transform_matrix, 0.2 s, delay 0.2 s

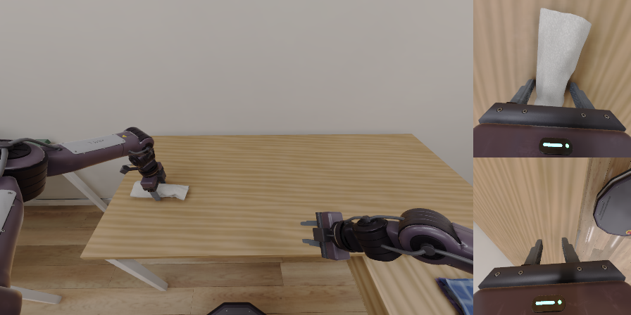R 357 -216 930, 40 34 -85, -91 0 -42, 38. L 578 329 837, 0 0 -100, 100 2 0, 74. Base. Head 0 45. Camera 137 -1 1481, 70 0 -71, 0 -100 0
right matrix: 0.141 -0.906 0.399 0.357 -0.941 0.003 0.339 -0.216 -0.309 -0.424 -0.852 0.930; gripper: 0.038
left matrix: -0.019 1.000 -0.004 0.578 1.000 0.019 -0.003 0.329 -0.003 -0.004 -1.000 0.837; gripper: 0.074
base: 0.000 0.000 0.000
head: -0.002 0.786

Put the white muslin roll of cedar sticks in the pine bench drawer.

left matrix: -0.020 1.000 -0.003 0.577 1.000 0.020 -0.003 0.329 -0.003 -0.003 -1.000 0.837; gripper: 0.071
head: -0.001 0.786
